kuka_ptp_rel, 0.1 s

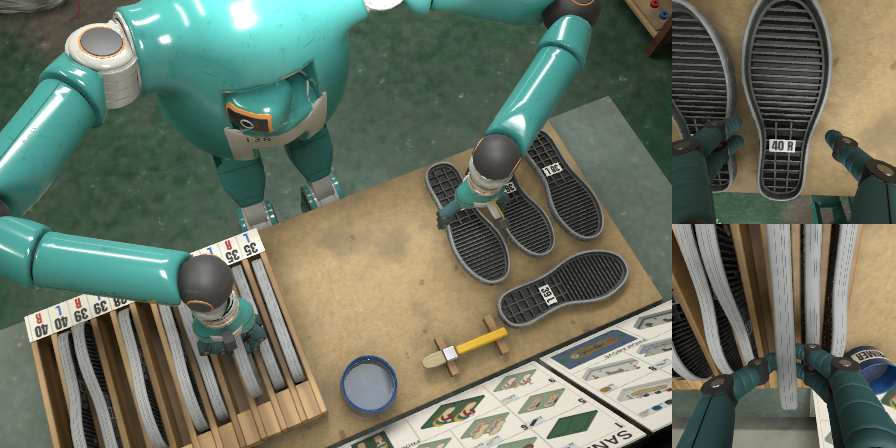R joints 106 68 -86 108 92 -79 -26, 493 -207 156, 15 -5 -99, 3 100 -5, 5, tips 0 -13 144, 12 10 145, -12 10 145. L joints 67 77 -58 119 -96 85 -34, 402 279 57, -1 0 -100, -1 -100 0, 91, tips 0 55 145, 12 -53 146, -12 -53 147. Torso joints 461. Base. Camera 727 -110 1118, -35 13 -93, 38 92 -2

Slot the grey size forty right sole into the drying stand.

R: PTP_REL {A1 -0.26, A2 -0.33, A3 -1.29, A4 0.13, A5 -0.74, A6 1.35, A7 0.45}
R: GRIP(0.0)
L: PTP_REL {A1 -0.49, A2 -0.38, A3 -0.43, A4 -0.30, A5 -0.75, A6 -0.55, A7 -0.03}
L: GRIP(91.5)
